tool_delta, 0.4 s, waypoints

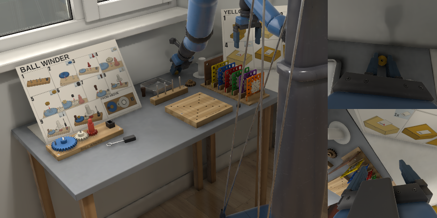R 328 612 1792, 0 100 0, 95 0 33, 94. L 3 751 1869, -34 77 54, 85 0 53, 25. Base. Camera 776, -3 45 89, 100 7 0

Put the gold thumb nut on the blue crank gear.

R499500499500500500500 L477394398510501487475 B500500500
